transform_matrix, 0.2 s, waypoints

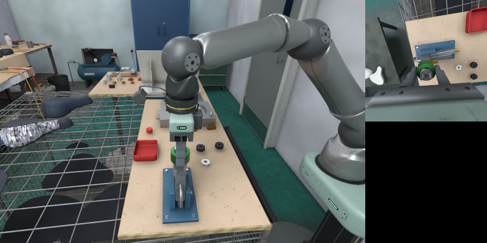R 640 126 191, 0 0 -100, -5 -100 0, 46. Base. Camera 671 506 494, -8 -87 -49, -100 8 2
matrix: 0.999 -0.050 0.001 0.640 -0.050 -0.999 0.001 0.126 0.001 -0.001 -1.000 0.191; gripper: 0.046
base: 0.000 0.000 0.000

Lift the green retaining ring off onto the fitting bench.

matrix: 0.979 0.202 0.001 0.640 0.202 -0.979 0.001 0.126 0.001 -0.001 -1.000 0.191; gripper: 0.037
